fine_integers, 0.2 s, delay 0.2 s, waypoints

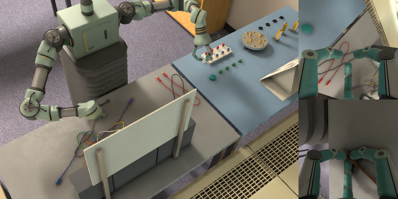R 303 -154 857, -49 29 -82, 71 -42 -57, 11, tips 0 -13 131, 12 5 132, -13 6 132. L 492 448 1088, 55 -9 -83, 82 -12 56, 26, tips 0 21 133, 18 -10 133, -18 -11 133. Base. Camera 1300 -538 2317, -49 37 -79, 57 82 3
30296,-15413,85656,-22443,-12820,4057,1097,0,-1308,13098,1240,548,13215,-1254,579,13208,49153,44810,108836,19992,17269,5226,2629,0,2114,13271,1824,-1047,13271,-1843,-1060,13285,0,0,0

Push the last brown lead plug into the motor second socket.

30288,-15399,85643,-22515,-12743,4052,0,0,-1149,13029,541,348,12815,-554,379,12808,49192,44726,108853,19990,17268,5229,2641,0,2049,13195,1870,-1061,13187,-1808,-994,13195,15,-2,6
